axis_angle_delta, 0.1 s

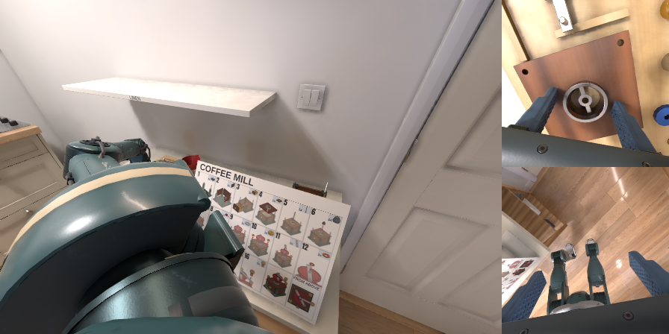R 391 -143 418, 0 0 -100, 0 -100 0, 110. L 41 800 33, 1 0 -100, 100 8 1, 72. Base. Head 57 34. Camera 77 74 558, 45 69 -56, 84 -54 0

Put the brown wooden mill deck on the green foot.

left position: 0.1 0.0 -0.2; rotation: -0.36 -0.36 -0.86 0.1
base: 0.0 0.0 0.0
